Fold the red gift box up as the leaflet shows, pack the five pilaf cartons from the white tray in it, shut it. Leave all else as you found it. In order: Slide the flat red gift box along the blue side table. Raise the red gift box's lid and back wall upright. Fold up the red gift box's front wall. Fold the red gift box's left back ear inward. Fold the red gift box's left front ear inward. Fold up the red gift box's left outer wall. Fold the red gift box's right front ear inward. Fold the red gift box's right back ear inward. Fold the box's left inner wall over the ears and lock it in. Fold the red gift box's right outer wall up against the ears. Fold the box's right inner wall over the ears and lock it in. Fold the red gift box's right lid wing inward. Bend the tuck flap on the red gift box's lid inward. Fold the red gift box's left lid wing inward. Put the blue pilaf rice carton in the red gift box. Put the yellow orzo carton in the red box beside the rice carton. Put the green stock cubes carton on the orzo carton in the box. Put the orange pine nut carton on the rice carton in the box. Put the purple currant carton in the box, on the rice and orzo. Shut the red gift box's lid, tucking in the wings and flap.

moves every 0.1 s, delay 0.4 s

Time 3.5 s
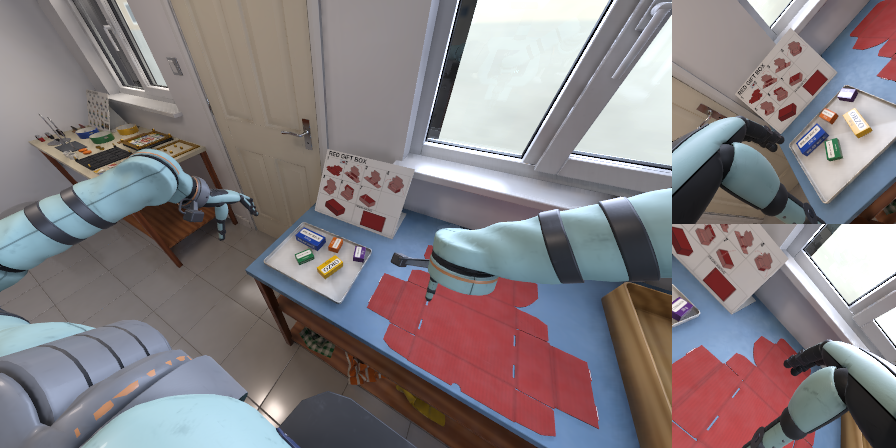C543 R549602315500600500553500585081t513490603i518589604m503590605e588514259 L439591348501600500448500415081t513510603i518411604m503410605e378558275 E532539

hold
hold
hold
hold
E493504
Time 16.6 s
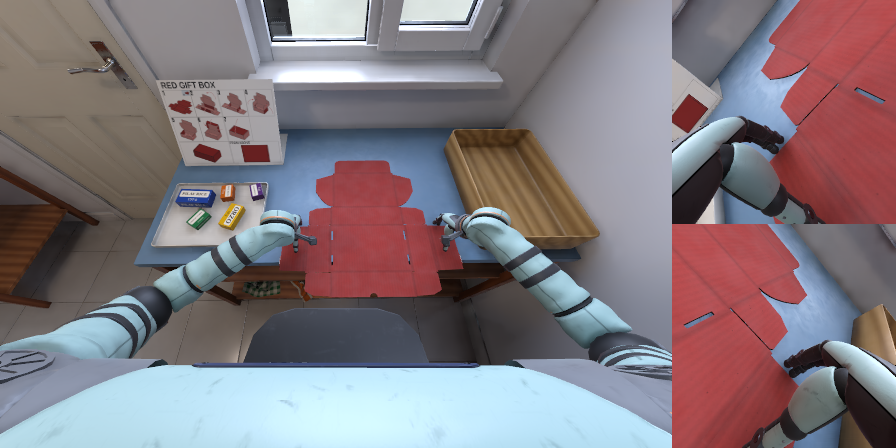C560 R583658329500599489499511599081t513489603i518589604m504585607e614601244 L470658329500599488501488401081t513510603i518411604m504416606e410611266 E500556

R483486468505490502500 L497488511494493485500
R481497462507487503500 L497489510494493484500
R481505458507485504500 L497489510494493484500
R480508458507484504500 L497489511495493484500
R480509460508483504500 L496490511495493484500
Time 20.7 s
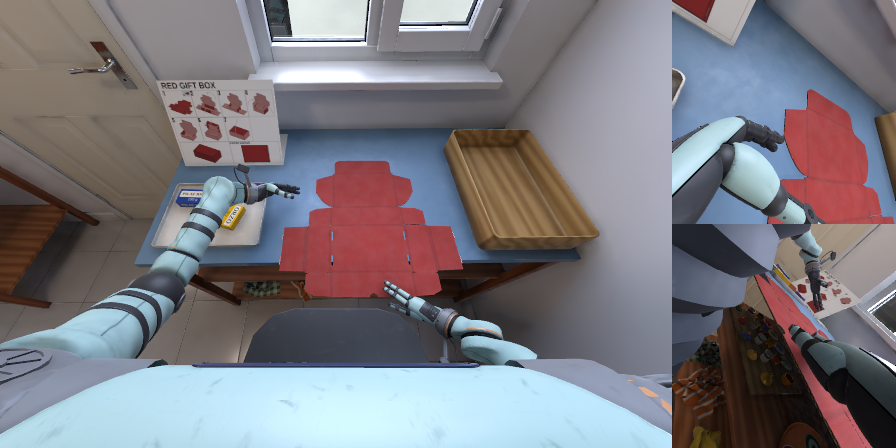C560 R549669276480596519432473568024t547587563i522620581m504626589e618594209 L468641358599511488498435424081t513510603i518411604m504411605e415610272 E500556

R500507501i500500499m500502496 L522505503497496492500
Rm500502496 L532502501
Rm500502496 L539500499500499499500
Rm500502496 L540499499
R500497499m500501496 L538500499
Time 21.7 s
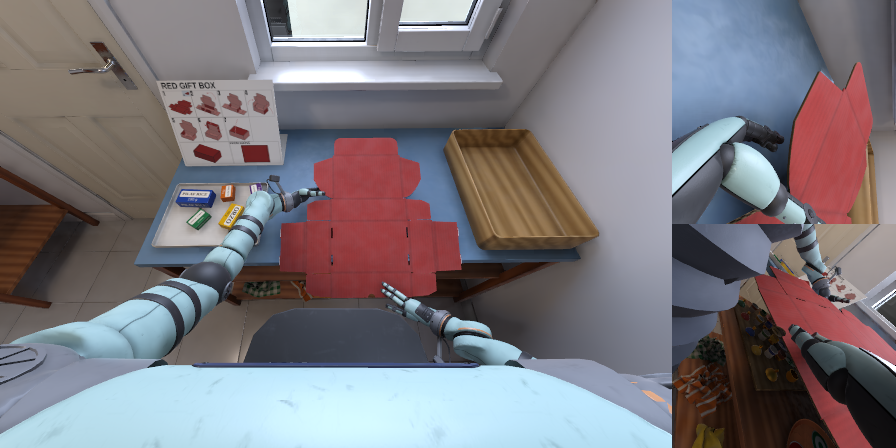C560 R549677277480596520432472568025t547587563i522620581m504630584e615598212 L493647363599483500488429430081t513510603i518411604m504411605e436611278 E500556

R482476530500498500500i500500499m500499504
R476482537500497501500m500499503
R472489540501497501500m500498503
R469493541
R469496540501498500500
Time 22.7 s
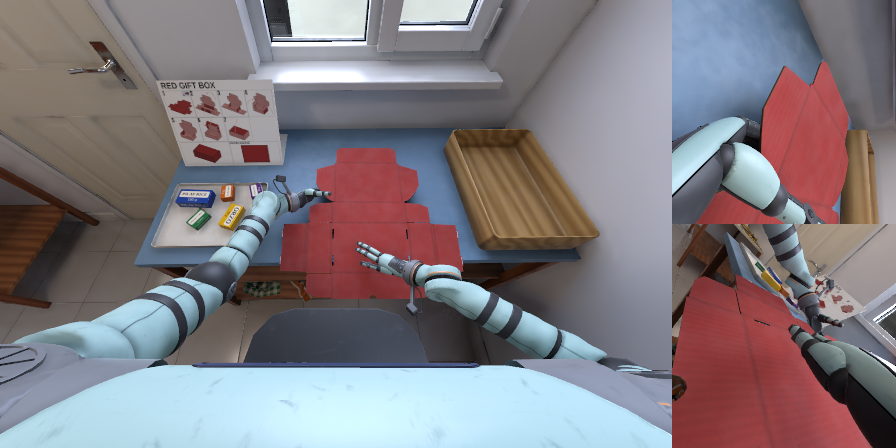C560 R530661305478596519428471563025t547587563i522620581m503629586e611605235 L496647363599483501488429430081t513510603i518411604m504411605e439611278 E500556

R498519501 Li500501500
R500515499i500500499m501499501
R500510498
R500507498i500498502
Ri501499502m502497504
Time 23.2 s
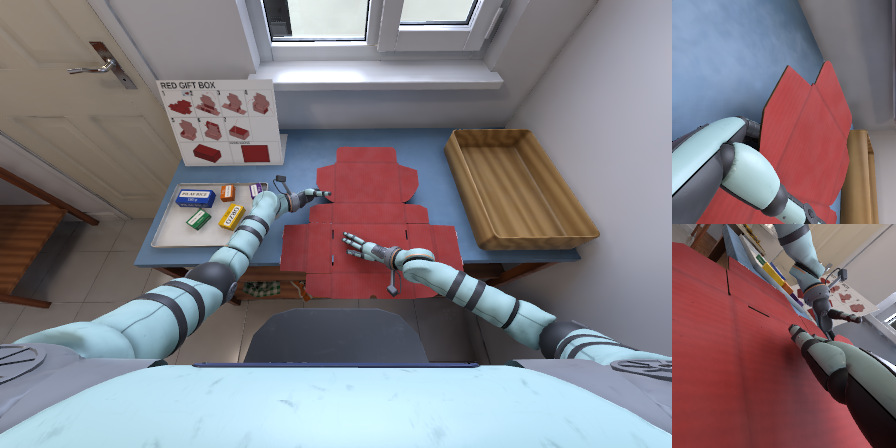C560 R522670315477596519426470561026t547587563i522620582m503630584e602610249 L496647362599483501488429431081t513510603i518410604m504411605e439611277 E500556

Ri501498503m502496505 Li501501501
Ri501497504m502495506
Ri500495506m502494508
Li501503501
Ri500495506m502493509 L500498499500500500500
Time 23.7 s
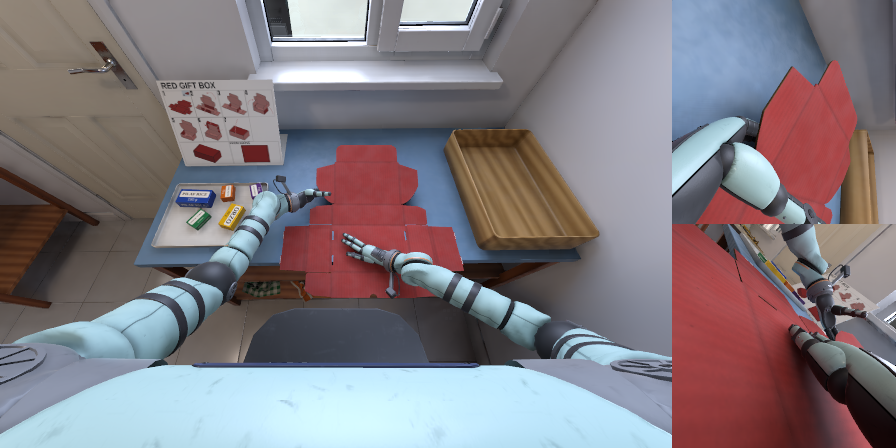C560 R522673316476595520427469561029t547587563i522624577m503633579e601611249 L496647363599483501488429431081t513511603i517410604m504411605e439611278 E500556

Ri501495506m502492510
Ri501495507m502492510 L500497499501500500500
Ri501494507m502491511 L501495497504501500500
Ri500493508 L502493495508503500500
Ri500495506m502491510 L502489491513505500500
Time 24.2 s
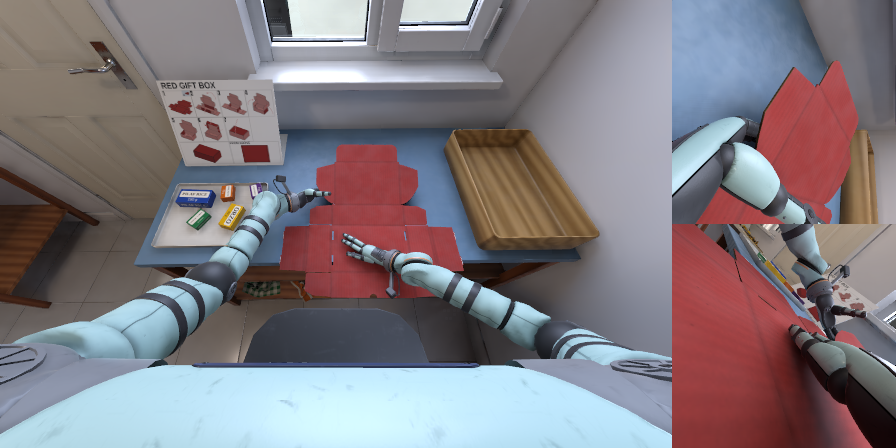C560 R522673316476595520427469561028t547587563i522623578m503633581e601611249 L496647363598483501488429431081t513511603i518411604m504411605e439611278 E500556

Ri500494506m502491510 L502485487516505501500
Rm502490510 L501483484517506502500i501503501
Ri500494506m502491509 L500483483517507502500i501504501
Ri500494506 L499485483518506503500i500505501
Rm503491509 L499487483518505503500i500506501e487505489
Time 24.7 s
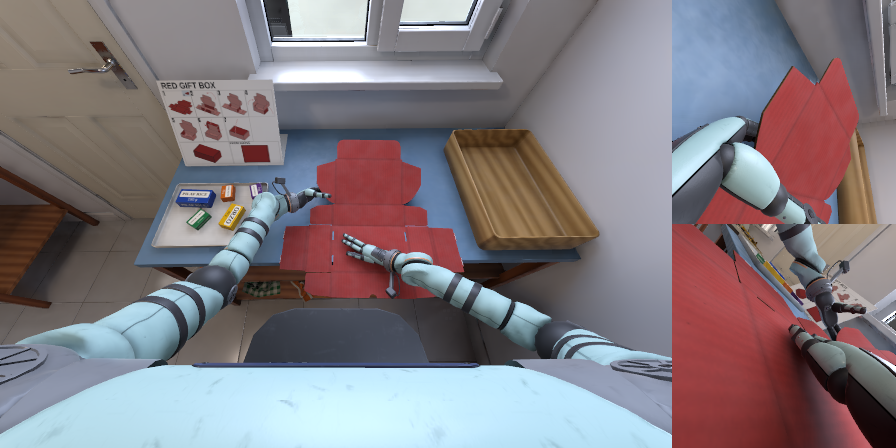C560 R522673316475595521427468561027t547587563i523622580m503631584e601611249 L497644360598483494485439422081t513511603i518410604m504411605e439612276 E500556

R501504498i500494506m503490510 L499490482517505504500i499506502e481503491
L499492482517505505500i499507502e481501492
Rm502489510 L499493483518505505500i499508502e486502492
Ri499494506 L498495484517505504500i499508502e493503491
L498497485517505505500
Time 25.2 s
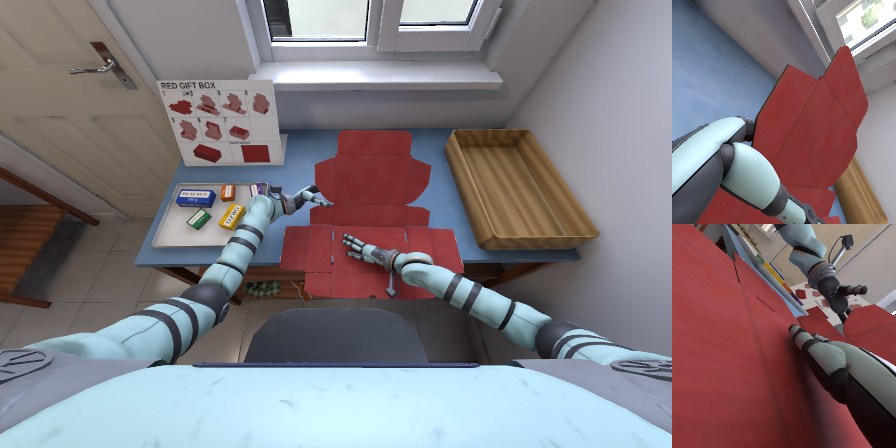C560 R522672316475595521427467561026t547587563i523621581m504630584e601611249 L497637351598494480479467408081t513511603i519413604m504411605e435616269 E500556

Ri499494506m501489510 L499499487517505506500i500506501
Rm501489511 L499500488517505506500i500506501
Ri498494506 L498500489517505505500i500506501
L498501490517505506500
L498501490516505506500i499505501
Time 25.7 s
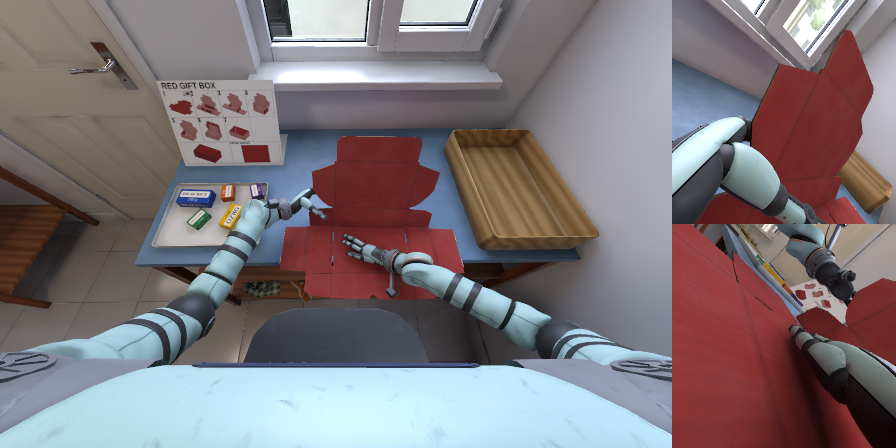C560 R522672316475594521427467560025t547587563i523620582m504629585e601611249 L496635342595512472473496404081t513511603i518417606m504411605e429618263 E500556

L498501491516505506500
Ri497494506 L498501493516506506500
Rm500490510 L497501494516507506500
L497502495516507507500
Ri497495506 L497502496516507507500
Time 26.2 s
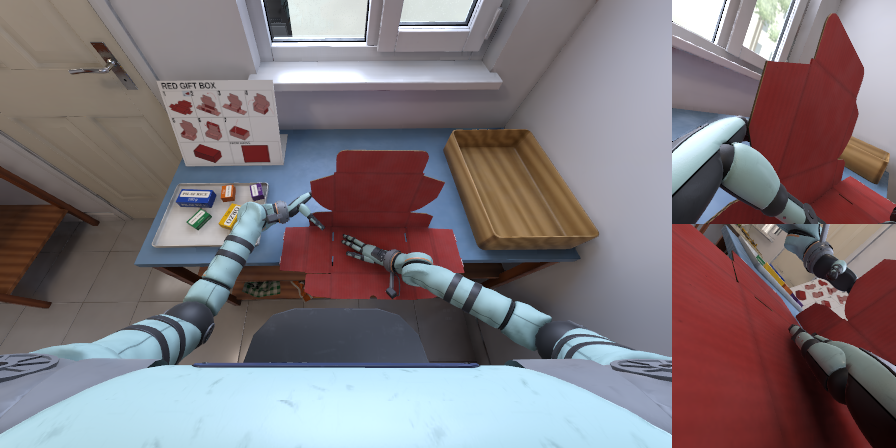C560 R522672316475594521427467560025t547587563i523620582m504629585e601611250 L495637337590532471463522410081t513511603i518419606m504411605e428619260 E500556

L497502496515508506500
Ri497495506m500489511 L497501496515508506500i500504500
L497501496515508507500
Ri497496505 L497501497515508508500i500503500
L497502498514508508500i500503501
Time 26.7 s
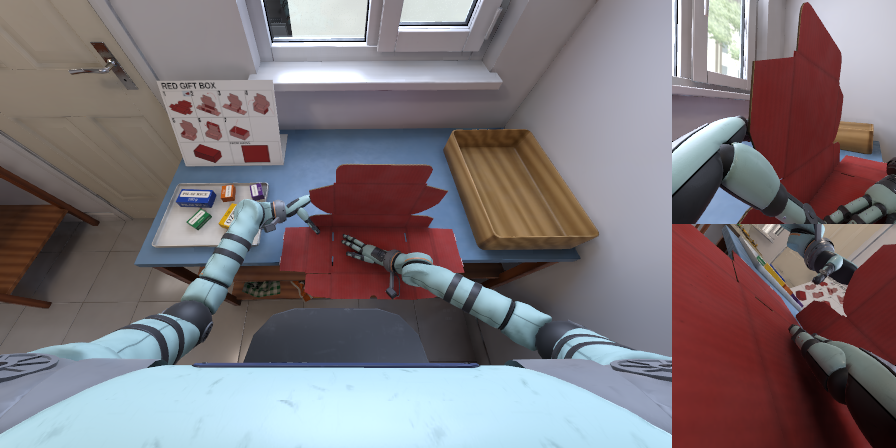C560 R522672316475594521427467560025t547587563i523620582m504629585e601611250 L493639334581551473448543426081t513511603i517419606m504411605e428619261 E500556

L496502498513509509500i500504501
L497501498513510509500
Ri498495505 L498500499513509509500
Ri498496504 L497501498513509510500i501505501
Ri498495505 L497501498512510510500i501505501
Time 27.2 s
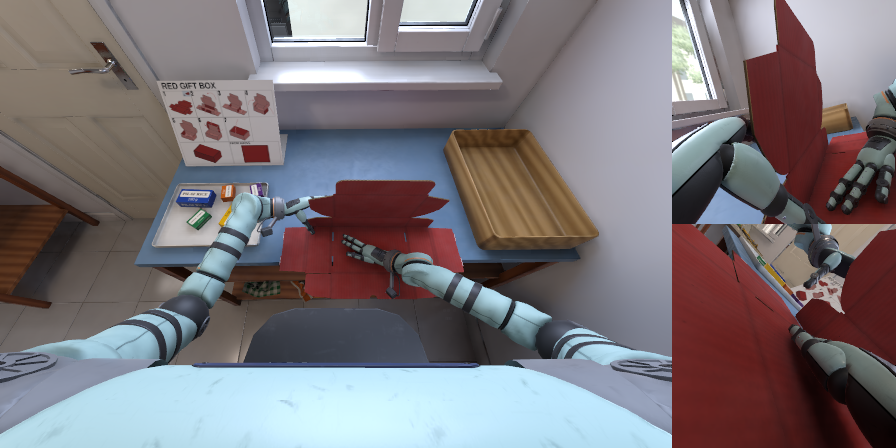C560 R522672316475594521427467560025t547587563i522620582m504629585e601611250 L491641333569569478432552448081t513511603i517419606m504411605e426618263 E500556

Ri498496504 L498502498511510511500
L498503497511509512500
L499503496510509513500
Rm500488511 L500503496509509513500
L499505496508508514500
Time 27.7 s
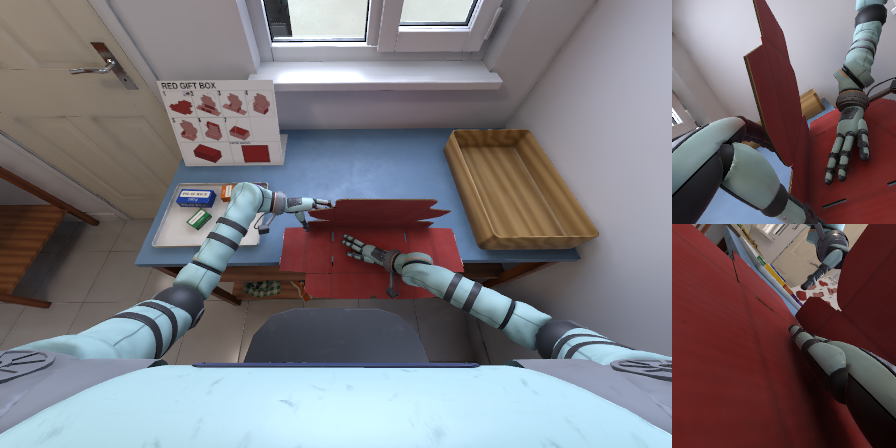C560 R522672316475594521427467560025t547587563i522620582m504629585e601611250 L489642333552584486416548475081t513511603i517420606m504411605e423615267 E500556

L499507495507506515500i501502500
L501509494505504516500
L501511493503503515500
L501510493502502512500e504501500
Rm500488511 L500509496501501508500
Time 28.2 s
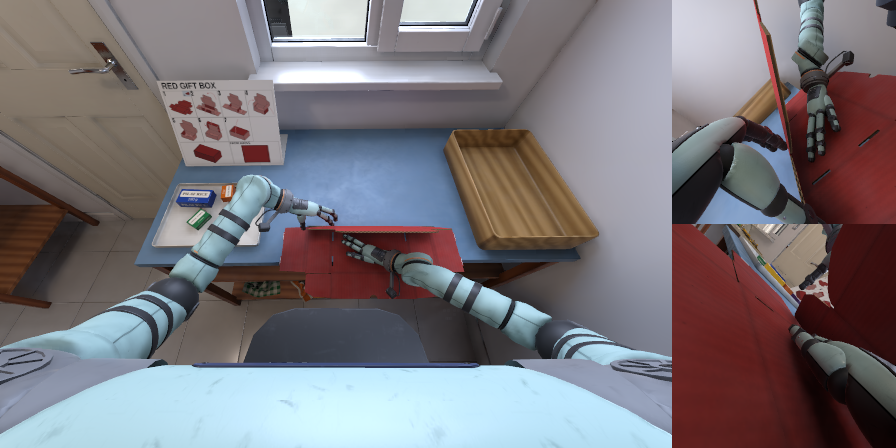C560 R522672316475594521427467560025t547587563i522620581m504629585e601611250 L488645331527596496404527496081t513511603i517421606m504411605e421613271 E500556

Rm500488511 L500508500501500506500
L500503510i499504501
L499499521i498504501
Ri499496504 L499497531499499503500i497506501
Rm501488512 L499493531i498503500
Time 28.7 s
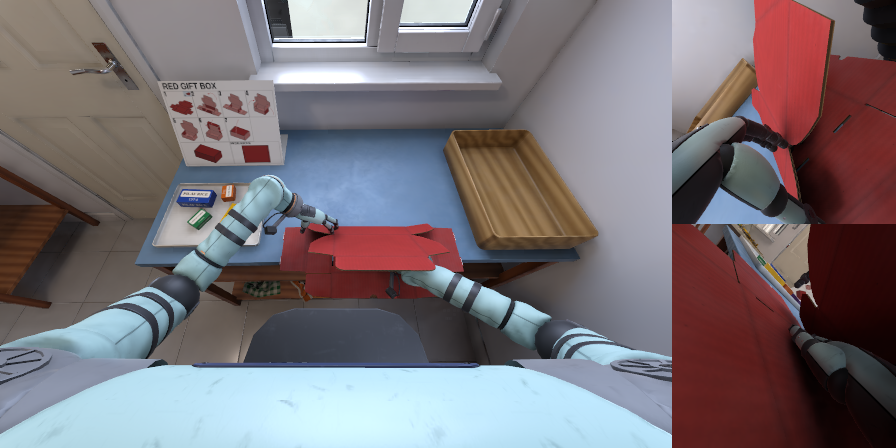C560 R522672317475595521427467560025t547587563i522620582m503629585e601611251 L488649329508600500400508501081t513511603i519420606m504411605e422612273 E500556

L497495524i499501500
Ri498496504 L496497518501500501500
L495498514i500497500
Rm500487512 L490497512i501490498
Rm500487512 L480490512i501488498
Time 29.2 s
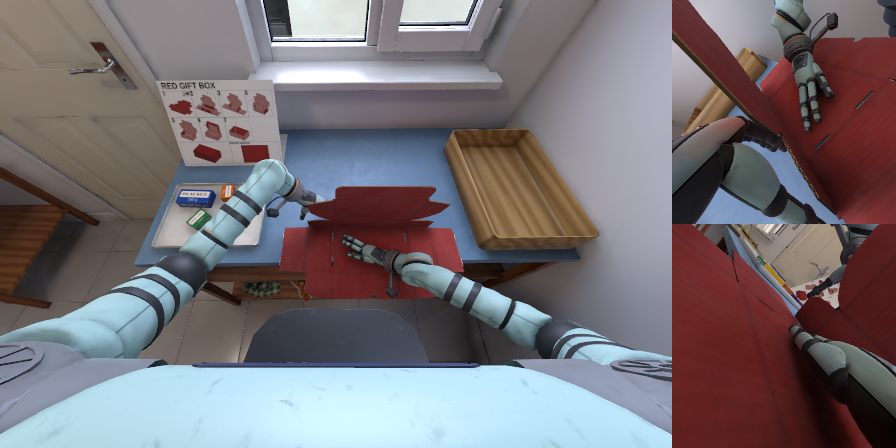C560 R522672316475594521427467560025t547587563i523620581m504629585e601611249 L487648340504600499400504501081t513511603i517424607m504411605e425607281 E500556

Ri498496504 L469484511
L461479507
Ri498496504m499487512 L461478502
L469483500
Ri498496504 L480489499
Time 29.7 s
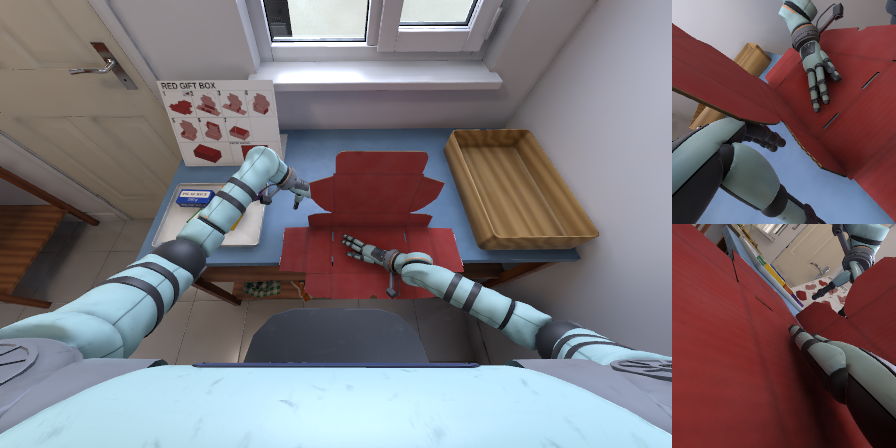C560 R522672316475594521427467560025t547587563i523620581m504629585e601611250 L480645348503600500400503501081t513511603i517413605m504411605e425603286 E500556

L491495499
hold
Ri498496505
hold
Ri498496504
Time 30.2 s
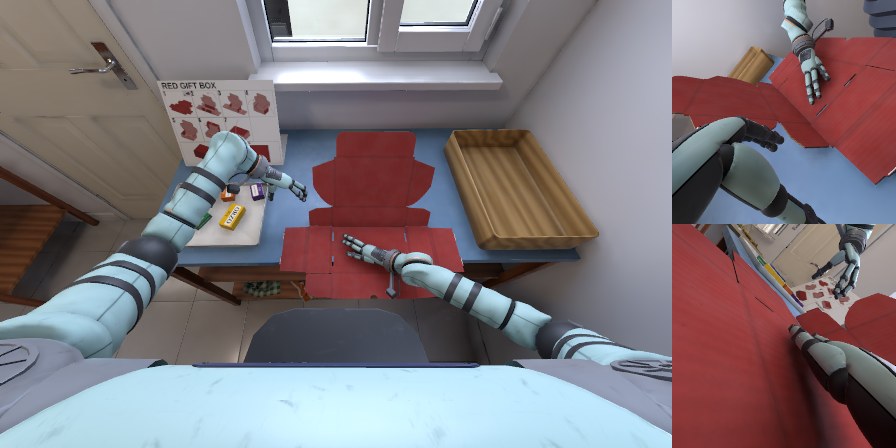C560 R522672316475594521427467560025t547587563i522620582m503629586e602611250 L464637350503600500400503501081t513511603i517411604m504411605e414599286 E500556

Ri498497504m500487511
L501499500
Ri499497503
Ri499497503m500487512
Ri499496504m500486512
Ri499497502m500486512
